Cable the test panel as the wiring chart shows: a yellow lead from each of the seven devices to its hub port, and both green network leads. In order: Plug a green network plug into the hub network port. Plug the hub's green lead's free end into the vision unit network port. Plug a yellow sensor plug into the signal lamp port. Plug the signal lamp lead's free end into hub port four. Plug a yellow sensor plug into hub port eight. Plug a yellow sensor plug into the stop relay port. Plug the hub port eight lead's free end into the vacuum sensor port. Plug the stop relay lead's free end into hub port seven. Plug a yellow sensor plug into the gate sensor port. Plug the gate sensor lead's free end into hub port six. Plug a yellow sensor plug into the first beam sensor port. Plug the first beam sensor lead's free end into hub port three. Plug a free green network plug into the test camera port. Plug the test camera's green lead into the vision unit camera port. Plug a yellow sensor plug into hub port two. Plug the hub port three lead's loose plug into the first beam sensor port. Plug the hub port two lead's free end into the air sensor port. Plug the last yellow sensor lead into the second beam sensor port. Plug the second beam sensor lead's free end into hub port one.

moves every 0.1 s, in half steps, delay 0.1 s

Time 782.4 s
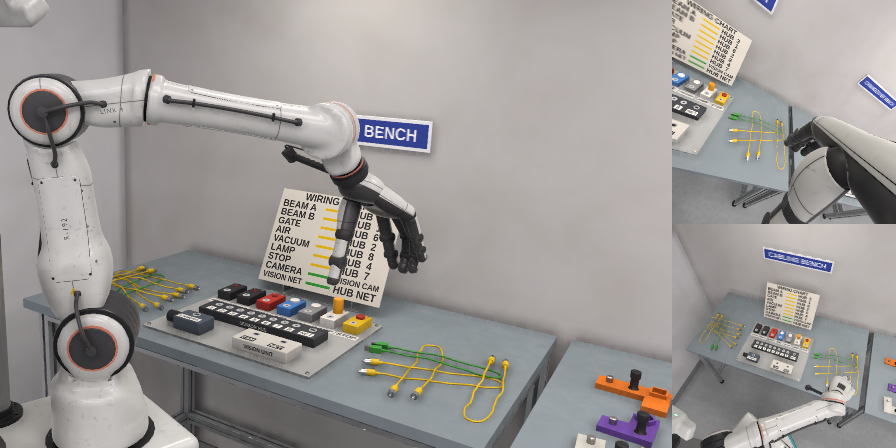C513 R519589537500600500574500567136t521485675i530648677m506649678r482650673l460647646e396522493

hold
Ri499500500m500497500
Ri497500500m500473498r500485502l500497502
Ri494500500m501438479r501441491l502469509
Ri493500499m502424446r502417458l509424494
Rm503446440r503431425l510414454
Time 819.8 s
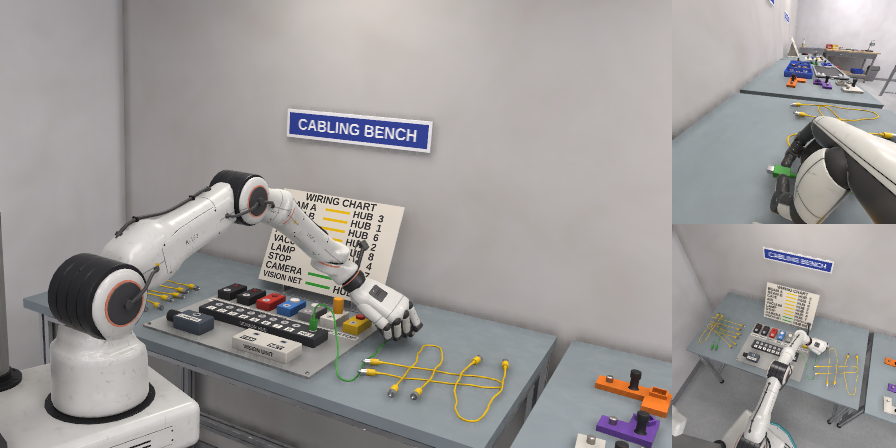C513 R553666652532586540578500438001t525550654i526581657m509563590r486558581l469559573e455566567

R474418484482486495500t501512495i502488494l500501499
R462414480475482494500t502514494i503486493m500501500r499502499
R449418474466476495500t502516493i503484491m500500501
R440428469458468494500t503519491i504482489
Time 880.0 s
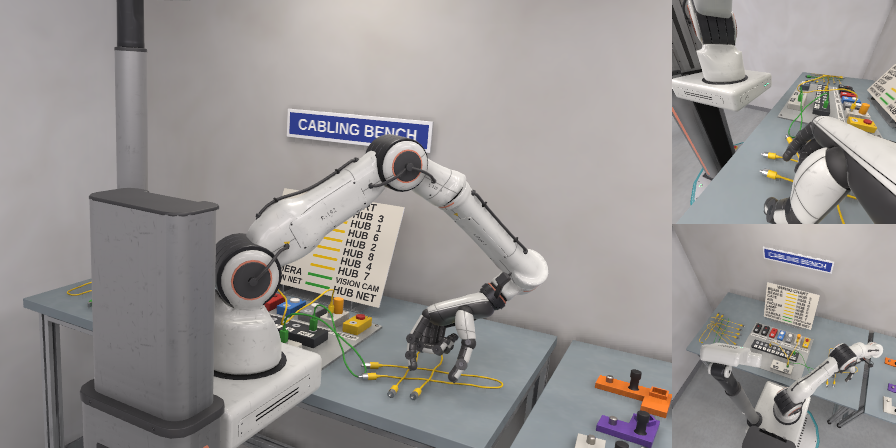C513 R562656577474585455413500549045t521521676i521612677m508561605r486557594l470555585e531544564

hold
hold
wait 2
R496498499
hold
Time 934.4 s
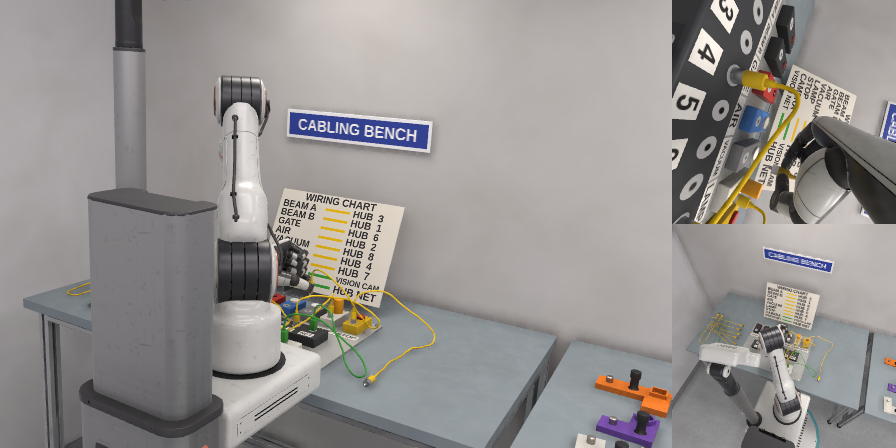C513 R495644674590541514484500599000t526551654i526581657m509564588r486562579l468560572e452520587

hold
hold
hold
R500504498
R500508498
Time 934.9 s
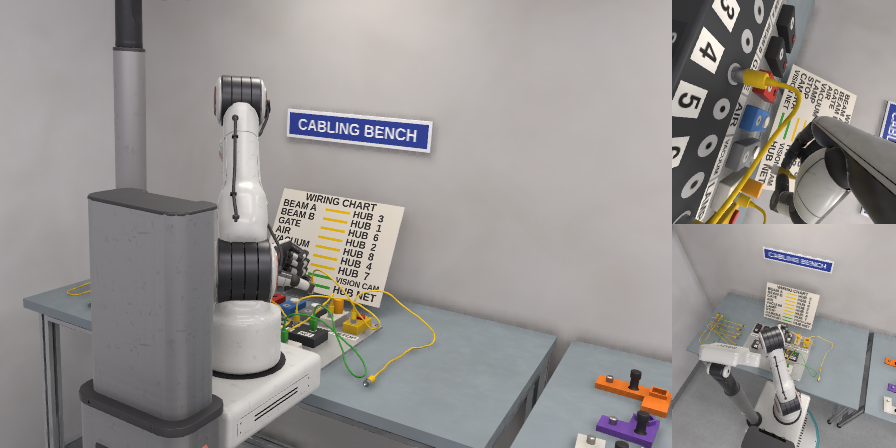C513 R495644674590541514484500599000t526551654i526581657m509564588r486562579l468560572e453520587

R500514498
R498516498500500498500
R498518498
R500520498
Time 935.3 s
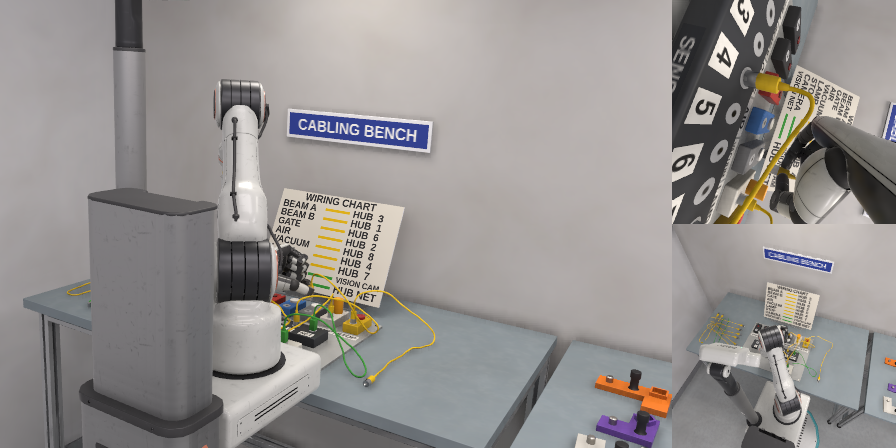C513 R495648674591540514484500599000t526551654i526581657m509564588r486562579l468560572e452522590

R500520498
R501520496
R498516498
R500512498500498498500
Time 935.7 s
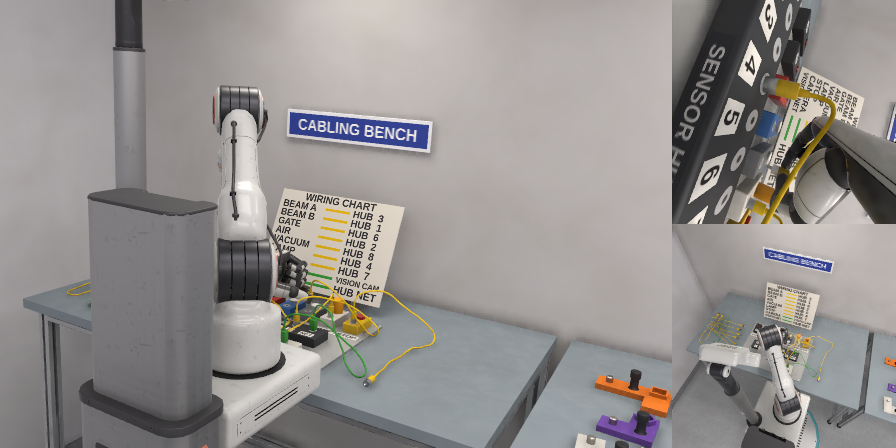C513 R494652674591540514484500599000t526551654i526581657m509564588r486562579l468560572e451525594

R500510498
R500508498
R500508498
R501508496
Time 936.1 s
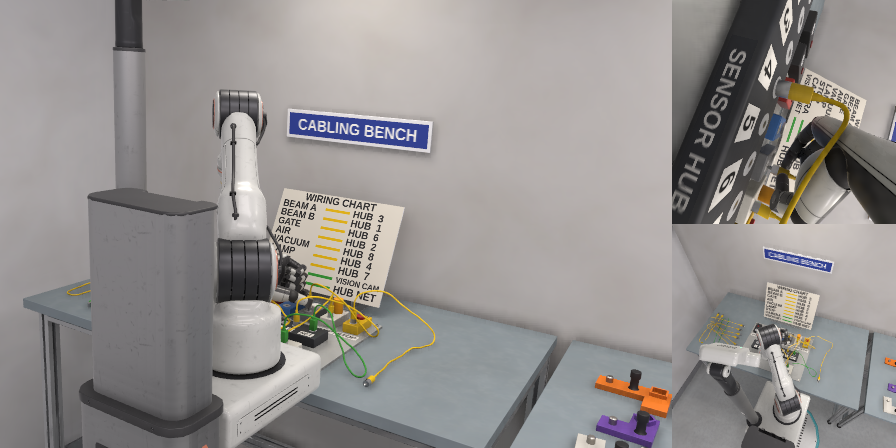C513 R494655674591539515484500599000t526551654i526581657m509564588r486562579l468560572e450527596

R501508496t500510496i502489495m500500501
R500510498t500513495i502487493
R502510498t501515494i503485492
R503512496t503517492i504482490
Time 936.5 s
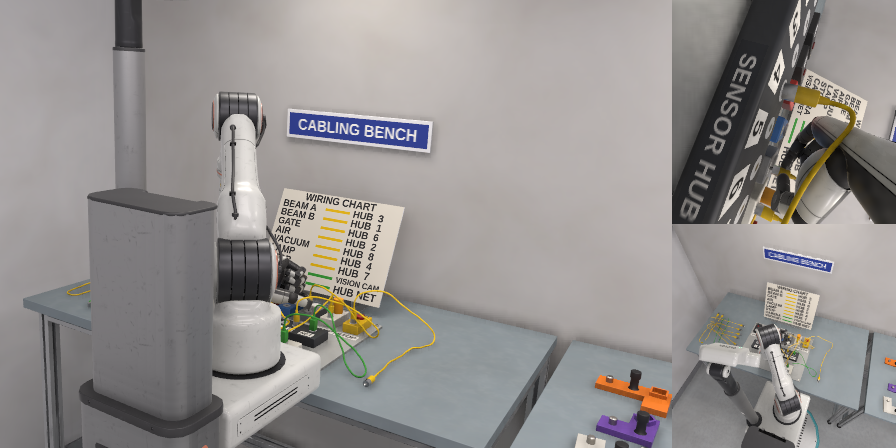C513 R494656674591539515484500599000t524551654i526581657m509564589r486562579l468560572e450529598

R503514494t504519491i504481489
R503516494t505521489i502479487
R503516492t506522488i499478486
Rt508522489
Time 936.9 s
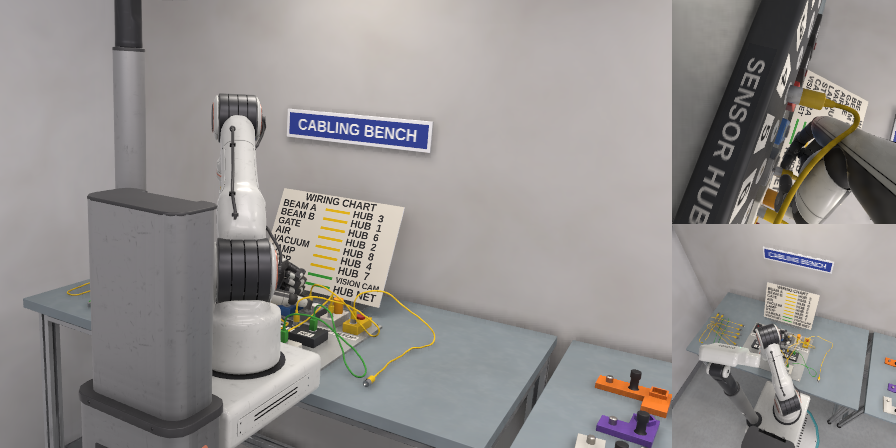C513 R494658674591539515483500599000t519552653i526580656m509564589r486562579l468560572e450530599

R505512497
R505512497500502500500
hold
hold
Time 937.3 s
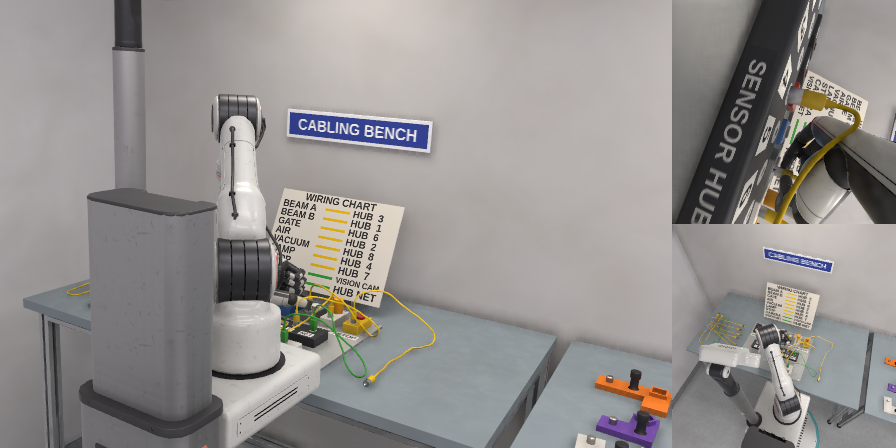C513 R494658674591540515484499599000t519552653i527580656m509564589r486562579l468560572e449530599

R505512495
hold
R505514493
R503516492
R503516492
hold
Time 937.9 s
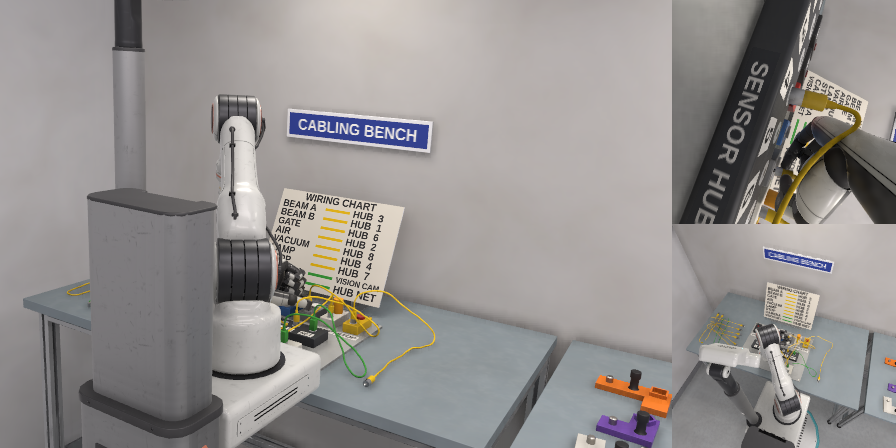C513 R493658674591540515484499599000t519552653i527580656m509564589r486562579l468560572e449530599

R505510493
hold
hold
Rt504511495i502488494
Rt499500500i500499500
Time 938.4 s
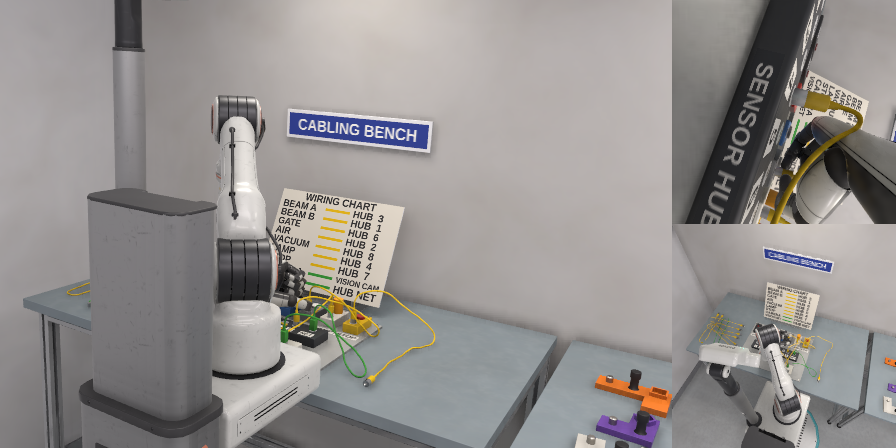C513 R493659674591540515484499599000t519552653i527580656m509564589r486562579l468560572e449530599

R505508493t500499500i500501500
Rt501498500i500501500
Rt501498500i500501500
Rt501497500i500502500
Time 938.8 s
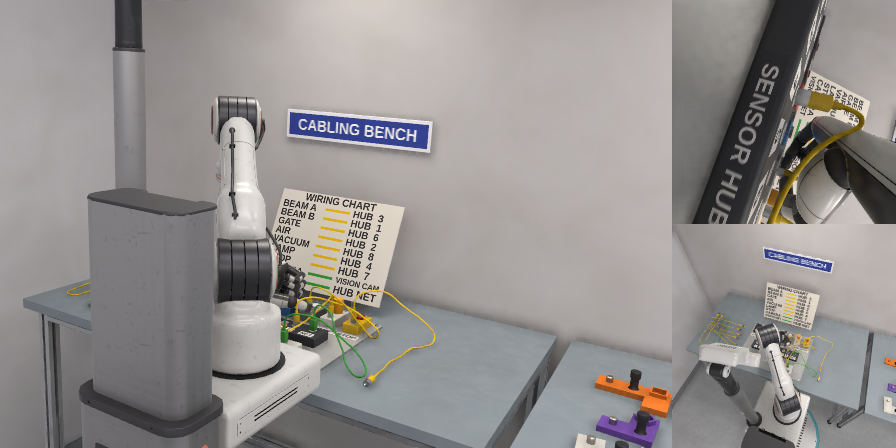C513 R494659673591540515484500599002t519550654i526583657m509564589r486562579l468560572e449531600

Rt502490502i498509499m500498506r500498505l501498504
R502500498t504492501i498510499m500499508l500499505
Rt503496501m500499508r500497510l501498505
Rt502500500i499502501m500500509r500499506l502497505
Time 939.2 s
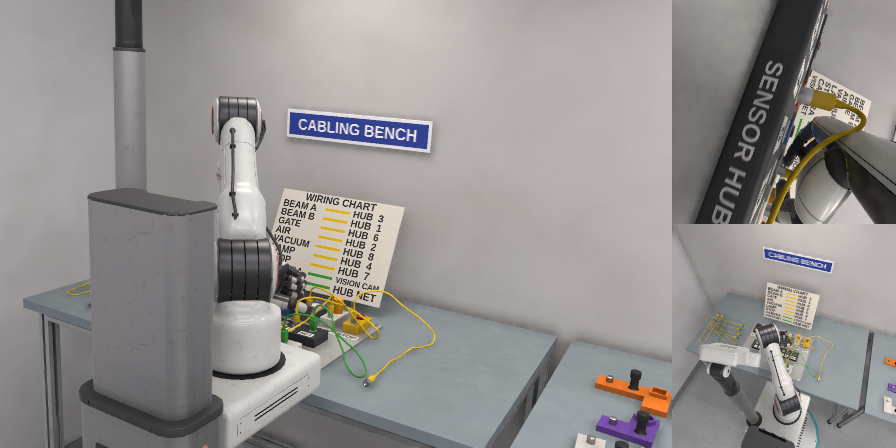C513 R494660673591540515484500599014t522541655i525592656m509563596r486560584l468558576e449531600

Rt502500500i500499501m500499508r500501505l502497505
Ri500498500r500500503l500501504
R500498498t501500500m500500503r500500503l500500503
R500496498l500500503
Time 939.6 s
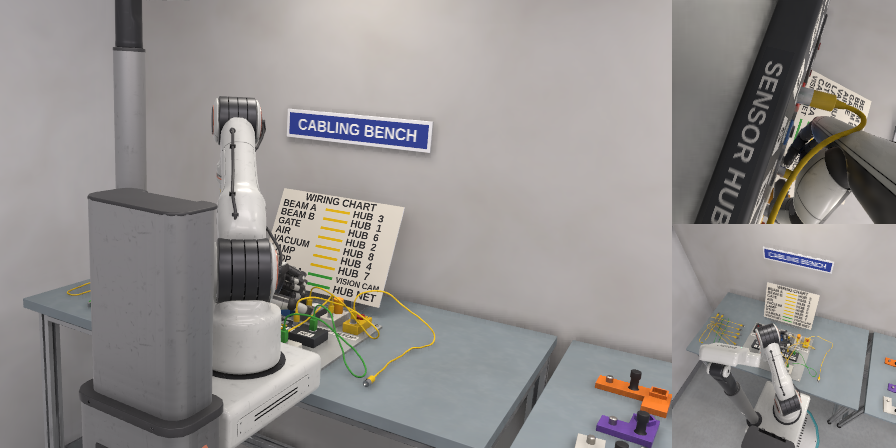C513 R494660673591540515484500599014t524541655i524592657m509561604r486559591l469557582e449531600

R500494498r500499502
R500494498
R498494498r500499501l501500501
R494494497
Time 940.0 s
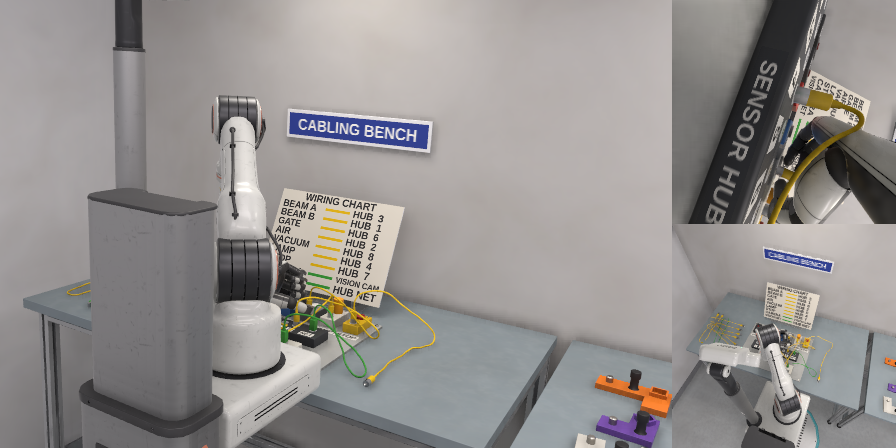C513 R494659673591540515484500599014t524542655i524592656m509562605r486558593l469556584e449530599

R489490494
R481484493
R475472494
R473456494
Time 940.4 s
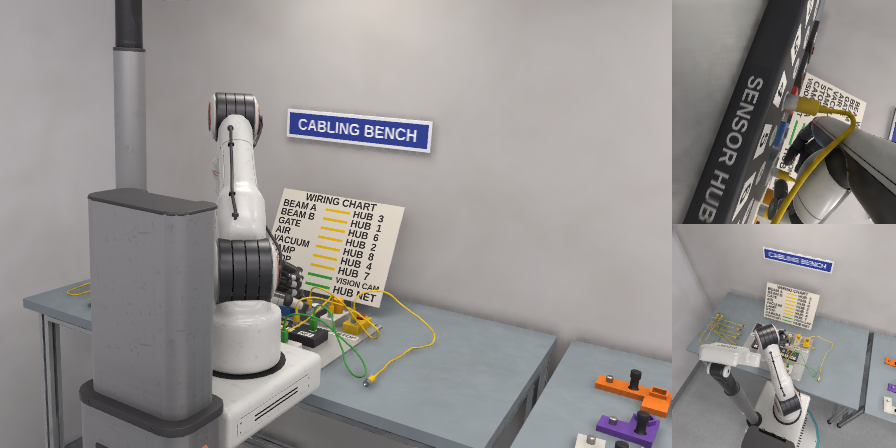C513 R491656673591540515484500599014t524542655i524592656m509562605r486557593l470556585e448529598

R477440493
R483426493
R488428496
R494446497
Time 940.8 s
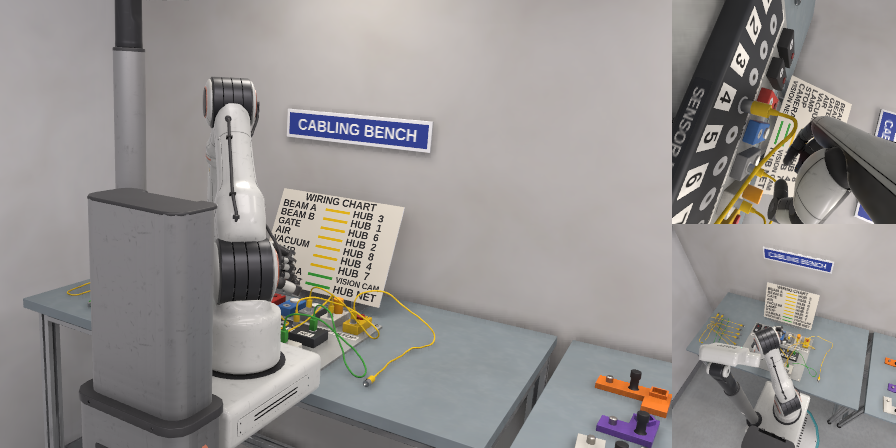C513 R486643672591539515484500599014t524542655i524592656m509562605r486557593l470556585e447521587

R498470498
R500488500
R500496500
R500498498
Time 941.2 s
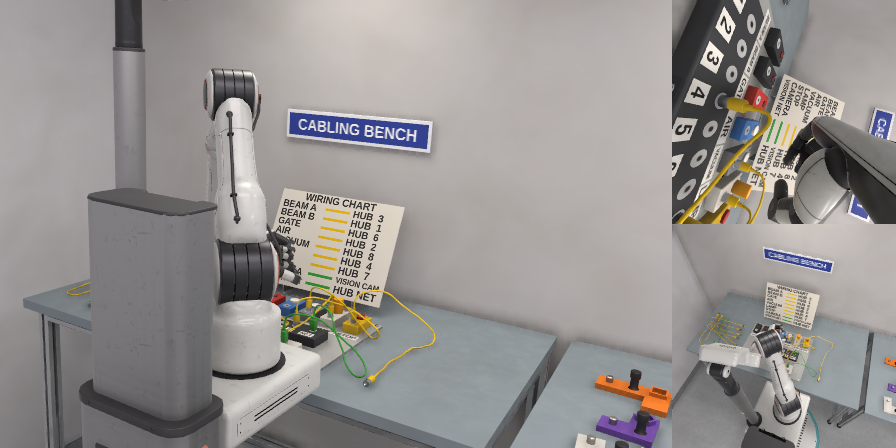C513 R485637672591539515484500599014t524542655i524592656m509562605r486557593l470556585e449517581

hold
R502496498502498500500t500501500i500499500
R506490503506498501500t500503499i500497499m500500498r500500498l500500498
R509482507512494502500t500501500i500499500m499500500r500499500l500499500
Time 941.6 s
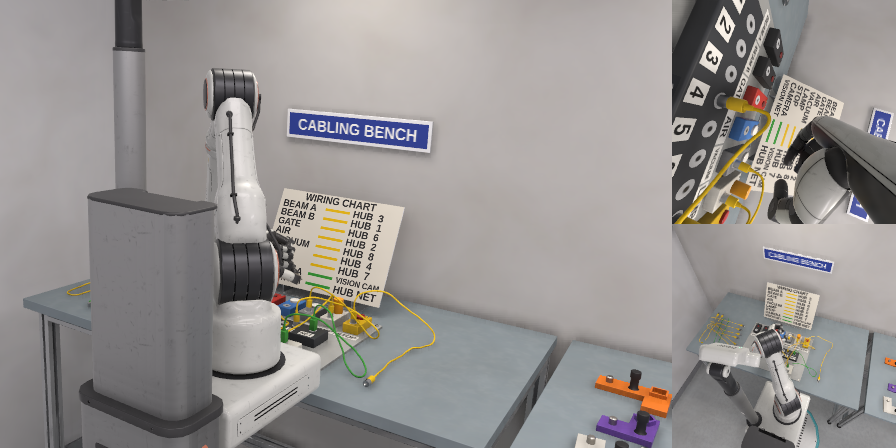C513 R485637672591539516483499599013t524542655i524591656m509562605r486557593l470556585e449517581

R510476512516492502500t500503499i500497499m500500499r500500499l500500499
R516468514522488503500t500499500i500500501m500500501r500500501l501500501
R519460519528484504500m500500501
R520460517529480506500r500500501
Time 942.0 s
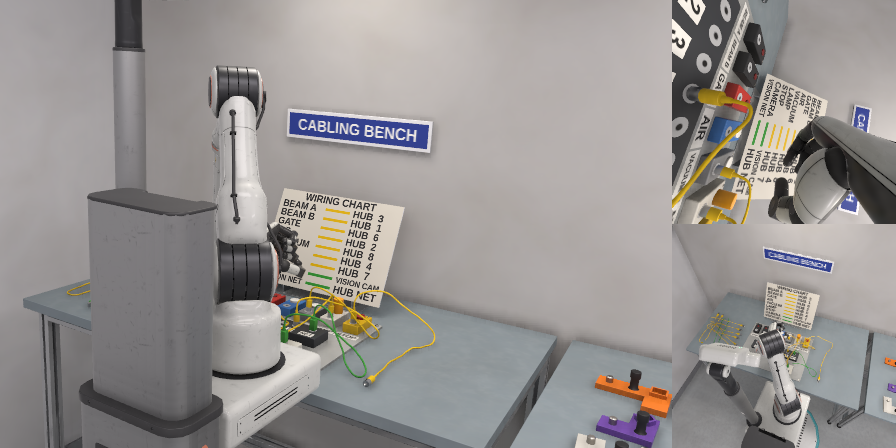C513 R487631676588538528476485596011t525544654i525590657m509561604r486557593l470556584e451515579

R518462517531478507500
R518468515529476508500
R518474513527476508500
R517478511527474508500
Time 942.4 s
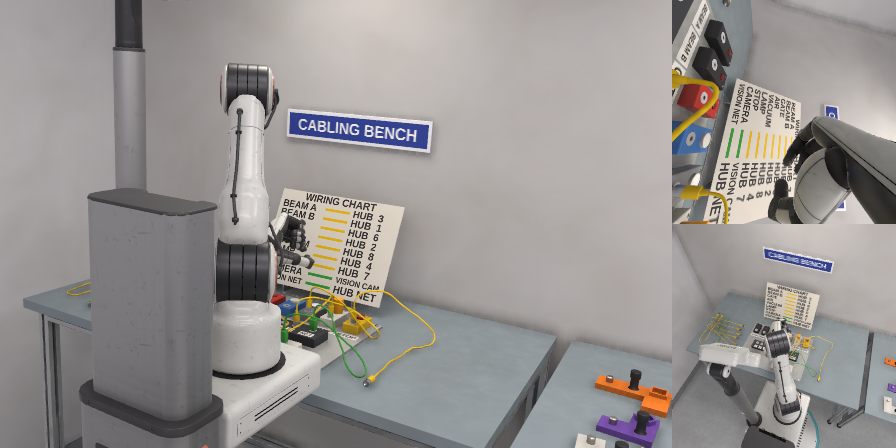C513 R490623681579535550463463585012t524543654i525590657m509561605r486557594l470555585e457514577

R515486508525470510500
R516494502521470509500
R514498500519470511500
R512502498515468510500
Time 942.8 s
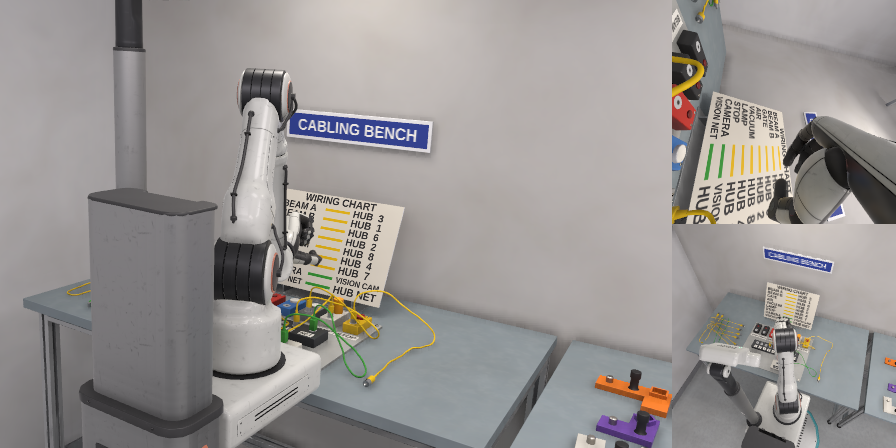C513 R492620684564530571450447568012t524543654i525590657m509561605r486557594l470555585e466516581

R513504494513468510500
R511504492509468509500
R510504489507470509500
R510504485505470509500
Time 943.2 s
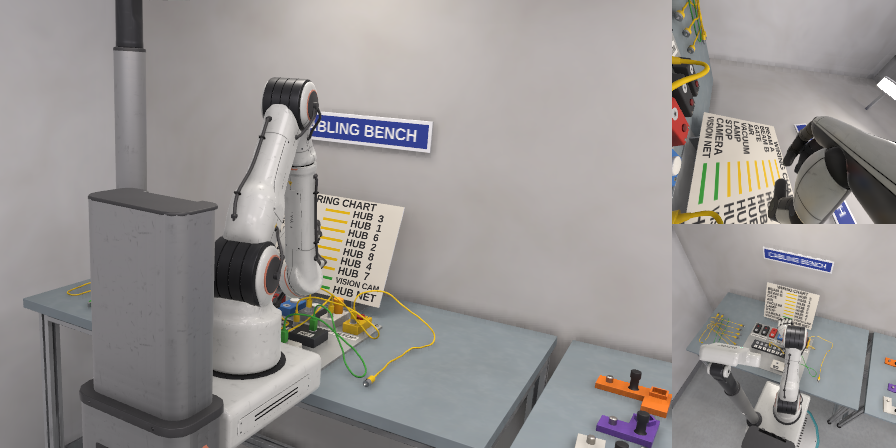C513 R493621683543528586440438551012t524543654i525590657m509561605r486557594l470555585e478520585

R511506483501472508500
R511502481497472510500
R511502479495472509500
R511502477493472507500
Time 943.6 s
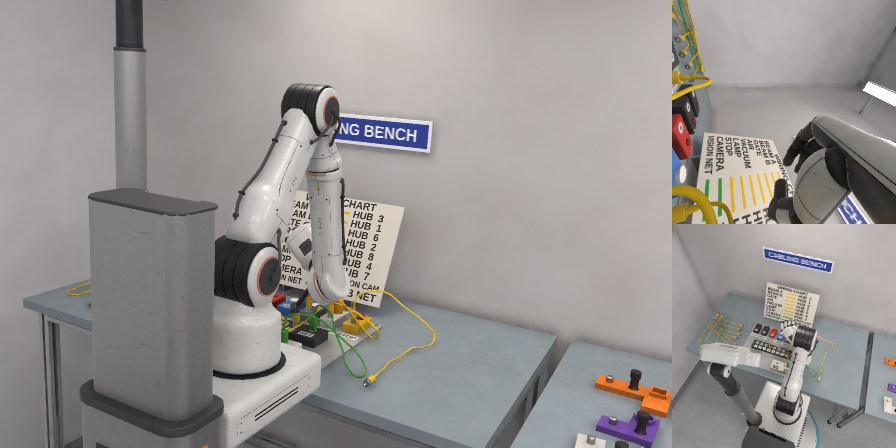C513 R494622680522531593435434537012t524543654i525590657m509561605r486557594l470555585e488522584

R512504473491472507500
R512502471489472508500
R515502468485472508500
R515502464483472506500
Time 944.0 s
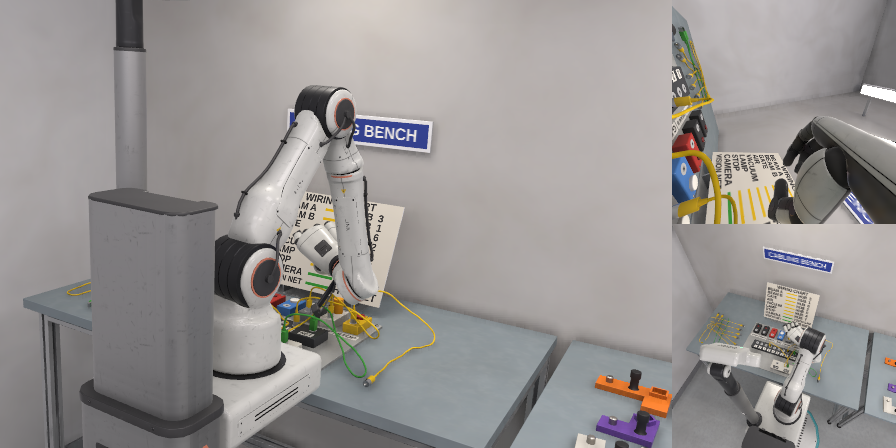C513 R495624674500538593431433528012t524543654i525590657m509561605r486557594l470555585e496522579

R518502462479474505500
R521502457475474506500
R521502453471474506500
R524500447469474504500
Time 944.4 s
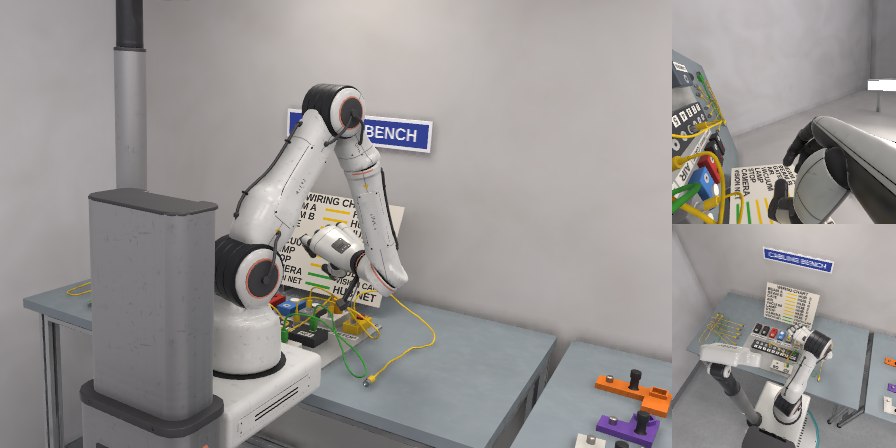C513 R498626665480552583429434524012t524543654i525590657m509561605r486557594l470555585e500521573

R529500444465474503500
R531502438461476502500
R534504434458478500500
R537506429454478497500
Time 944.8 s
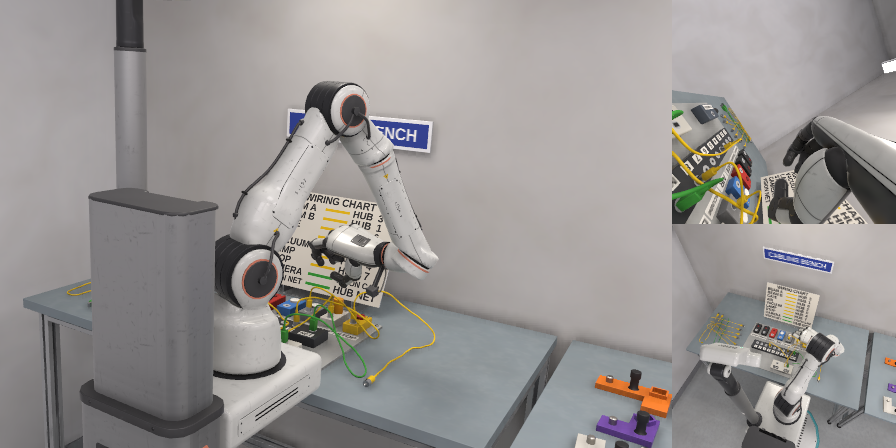C513 R503627650465570562426439528012t524543654i525590657m509561605r486557594l470556585e501520568

R541510425452480497500
R544516422450484497500
R546524418446486494500
R549532414445488492500
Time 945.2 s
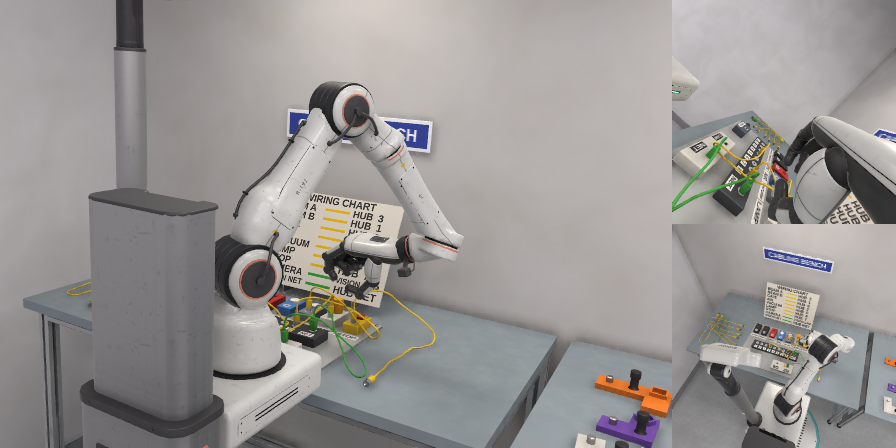C513 R512632632460587529421451537012t524543654i525590657m509561605r486557594l470556585e503520565

R549540412443490490500
R549546412443492490500
R549550412443494488500
R546552418449496486500
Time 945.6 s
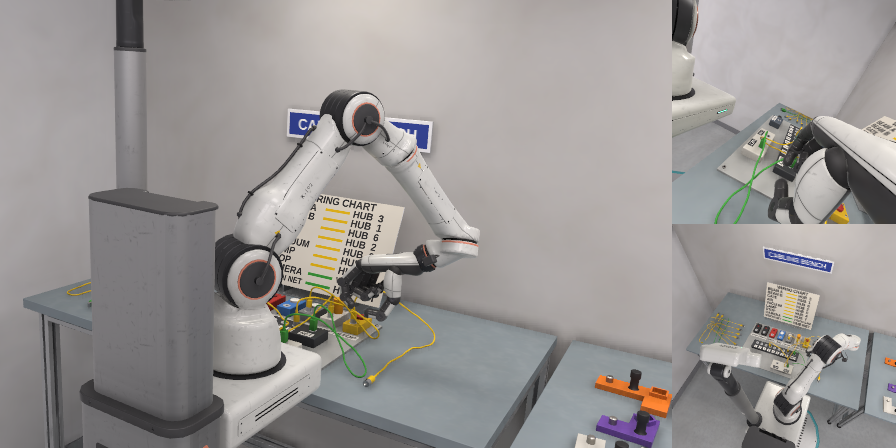C513 R523642610464593489417473548012t524543654i525590657m509561605r486557594l470556585e509523566

R539556427456498485500
R529556442464498487500
R519554456475498490500
R508550471485498492500
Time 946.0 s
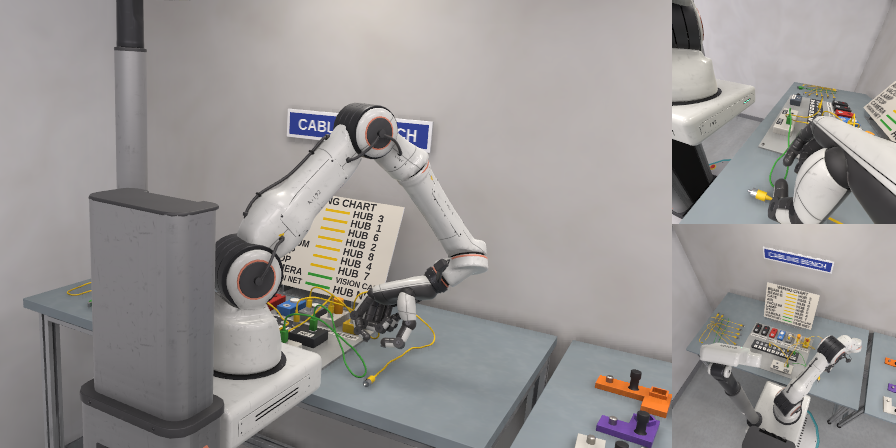C513 R532654593470587460415495553012t524542654i525590657m509561605r486557594l470556585e515530569

R500542484
R495532491499498496500
R495522495
R496512497
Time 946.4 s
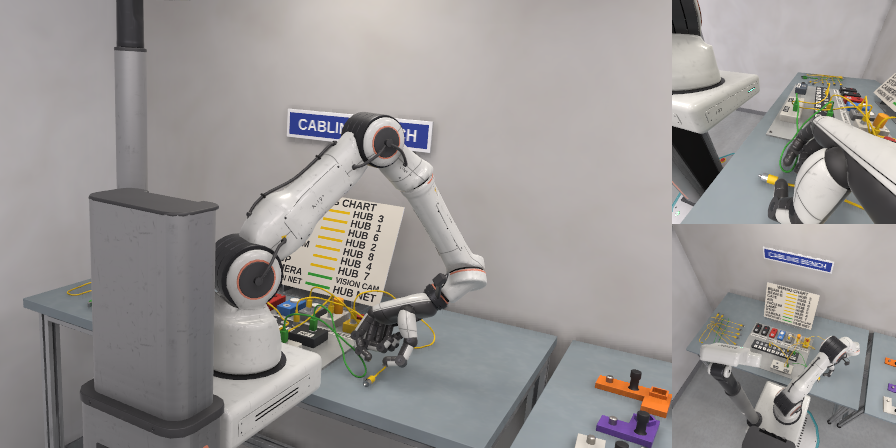C513 R532662590473585455415500552012t524542654i525590657m509561605r486557594l470556585e519534571

hold
hold
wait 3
R498498502
hold
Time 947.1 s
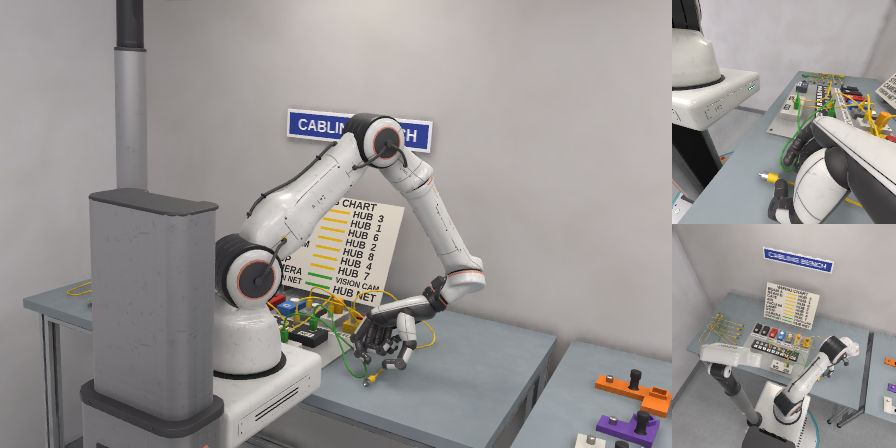C513 R532663590473586456415500552012t524542654i525590657m509561605r486557594l470556585e519534571

hold
hold
R493506493
R488514486500498500500
R485522480500496500500
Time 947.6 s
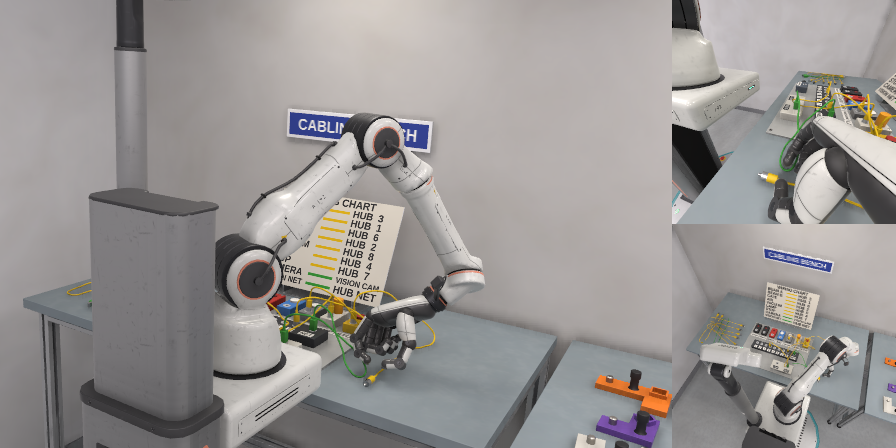C513 R532664590473586456415500552012t524542654i525590657m509561605r486557594l470556585e519534571

R485526478502496500500
R488526484
R495522493
R498516498
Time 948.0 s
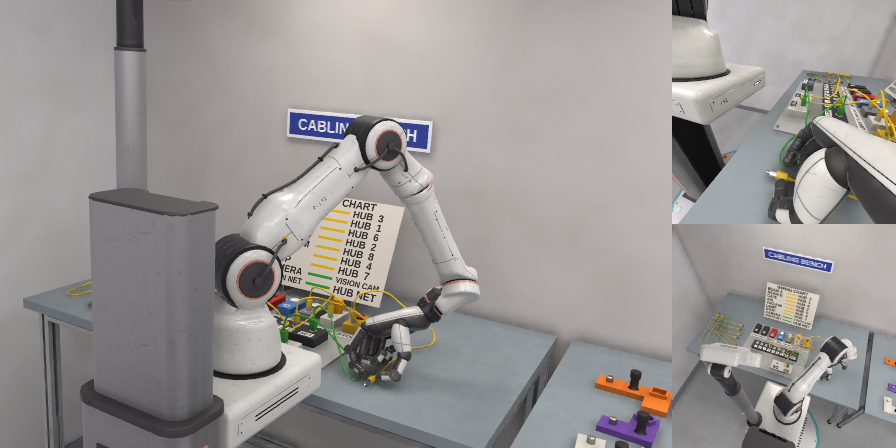C513 R529669586474586456413499550012t524542654i525590657m509561605r486557594l470556585e521536571

R498510498
hold
R500506498
Ri499501501
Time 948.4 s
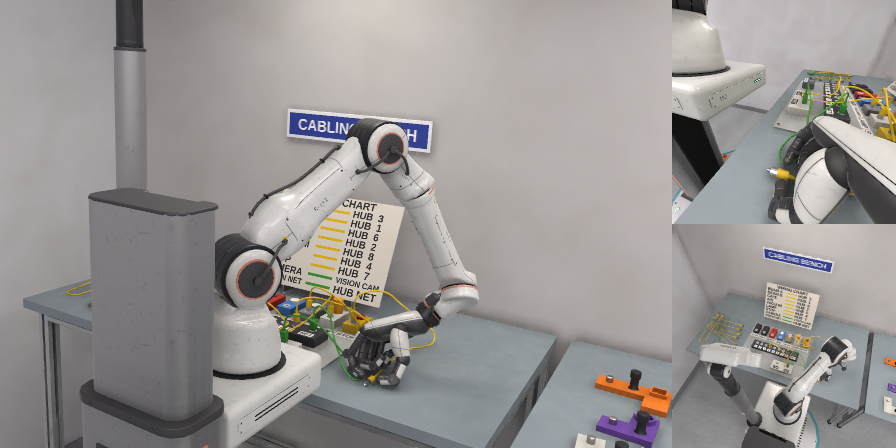C513 R529671586474586456413499550012t524542654i525590656m509561605r486557594l470556585e522537572

hold
Rt500503500
Rt500505500
hold
Rt500503500
Rt500502500
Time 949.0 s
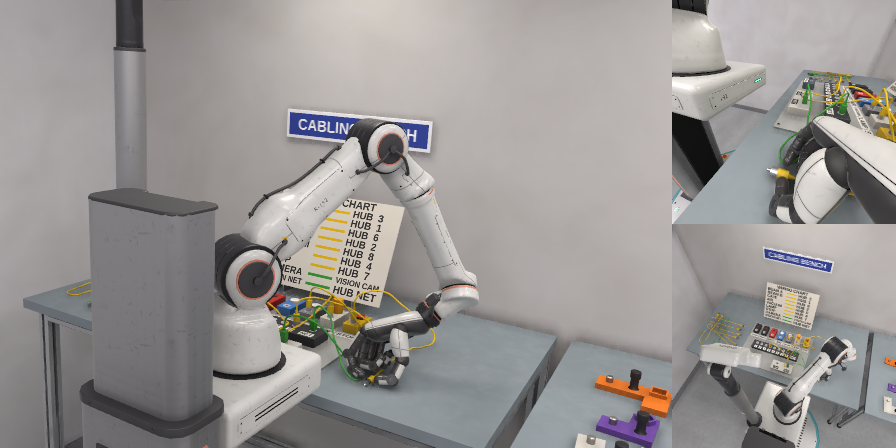C513 R529671586474586456413499550008t525547654i525590655m509562605r486557594l470556585e522537572

Rt500502500
Rt500502500
Rt500502500
Rt500502500
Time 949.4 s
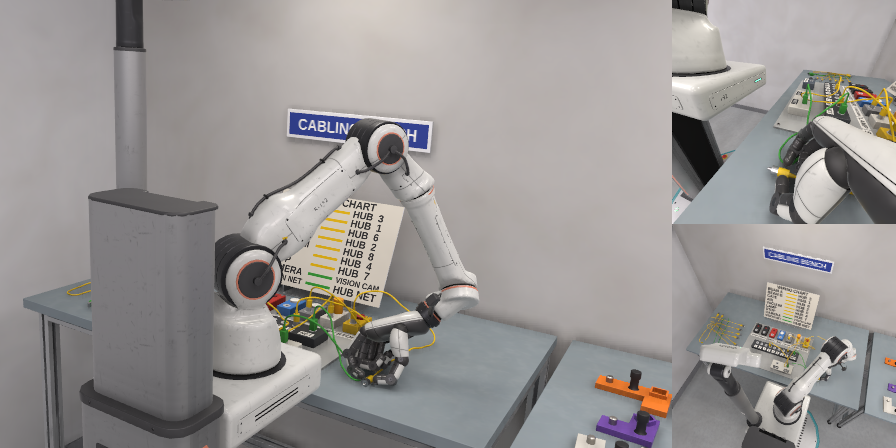C513 R529671586474586456413499550006t525549654i525590655m509562605r486557594l470556585e522537572

Rt500502500
Rt500502500
Rt500502500
Rt500502500
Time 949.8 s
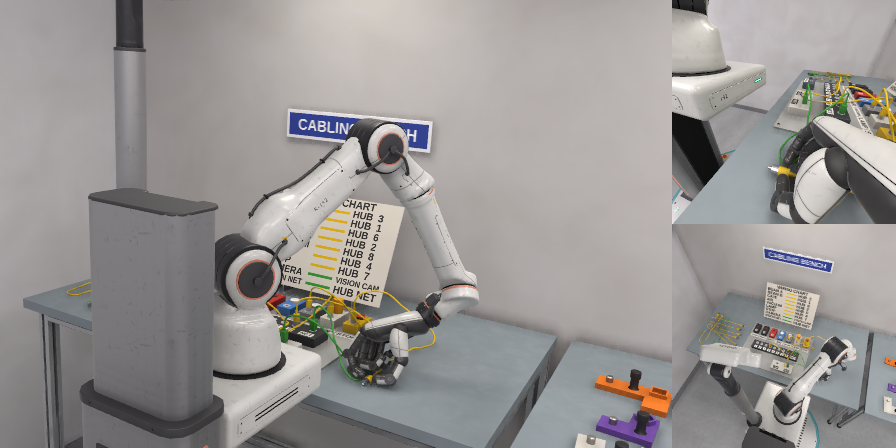C513 R529671586474586456413499550004t525551655i525590655m509562605r486557594l470556585e522537572

Rt500502500
hold
Rt499502500
hold
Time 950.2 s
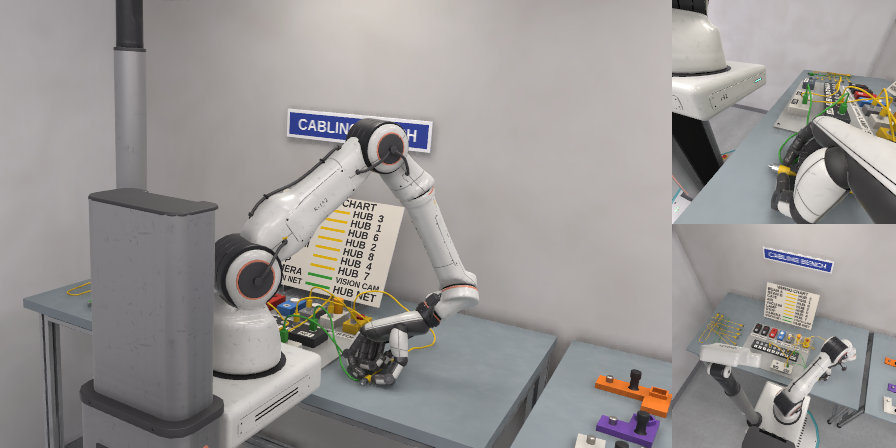C513 R529671586474586456413499550002t525553655i525590655m509562605r486557594l470556585e522537572

Rt500502500
Rt500502500
Rt500502500
Rt500502500
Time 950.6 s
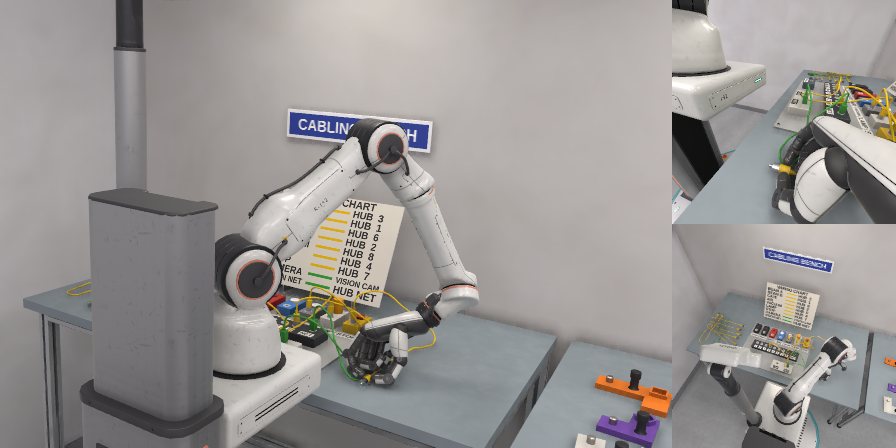C513 R529671586474586456413499550000t524555655i525590655m509562605r486557594l470556585e522537572

Rt500502500
Rt500498500
Rt500500499i500498500m500500499r500500499l500500499
Rt500502497i500496499m500500496r500500496l500500496
Rt501505497i501495499m500500495l501500496
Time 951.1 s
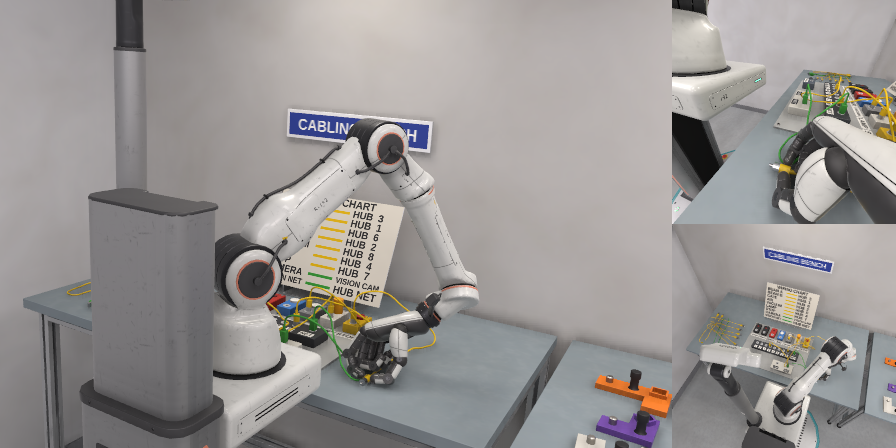C513 R529671586474586456413499550000t524555655i525590655m509562605r486557593l470556585e522537572

Rm500500495r500500496l501501496
Rm500500495r500500496l501501496
Ri500497500m500500496r500500496
Rm500500496r500501496l500501497
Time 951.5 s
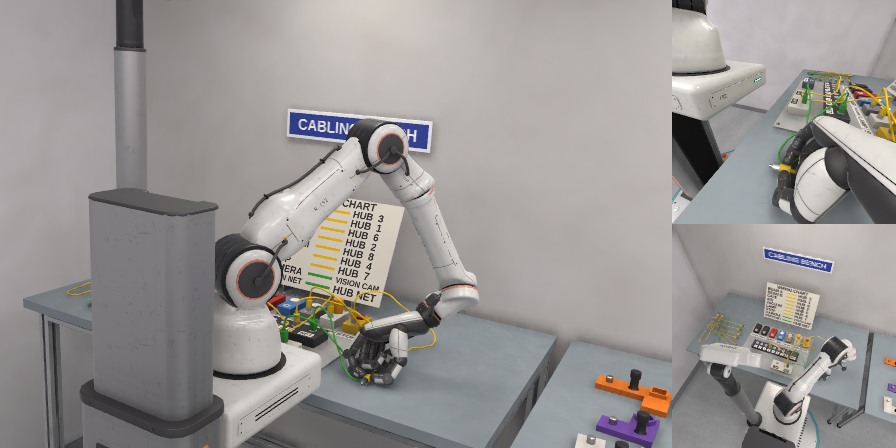C513 R529672586474586456413499550000t525557653i526589655m509562599r486557588l470556579e522537572

Rm500500496r500501496l500501497
Rt500502499
Rt500498500i499499500m500500501r500500501l501499501
Rt500488502i499503501m500500508r499500505l501497504
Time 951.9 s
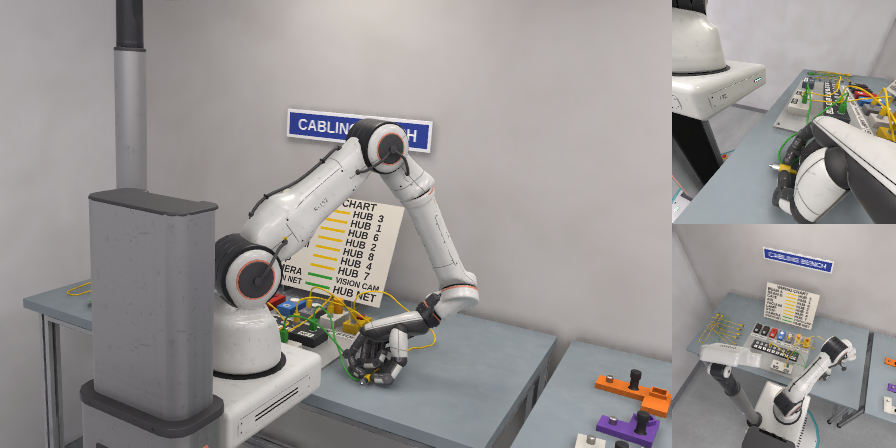C513 R529672586474586456413499550000t525557653i526589655m509562593r486558583l470558575e522537572

Rt500483502i499506502m500500509r499499505l500498508
Rt500485502m500500509
Rt499489501i498507503m500500503r500500503
Rt499492500m500500503r500500503l501500502
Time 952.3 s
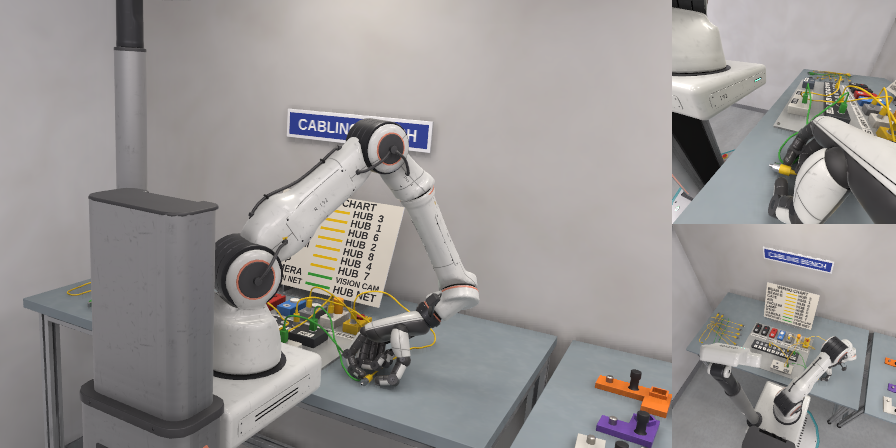C513 R529672586474586456413499550012t525542655i525590654m509561603r486557589l470555582e522537571

Rt498494501i498507504r500500503
Rt498496501i498507504r500500503
Ri498507504
Rt499499500i498508503
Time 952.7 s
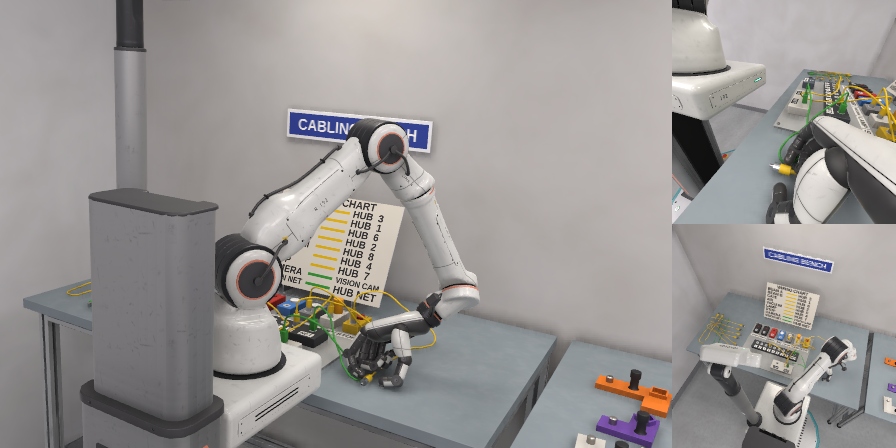C513 R529671585474586456413499550019t524536655i525592655m509561605r486557593l470555584e522537571

Rt499500500i498508504
Rt499501500
Rt499502500i498508504r500500501
R496504499
Rt500502500
Ri498508504
Rt501501500
R496502499
R496498499
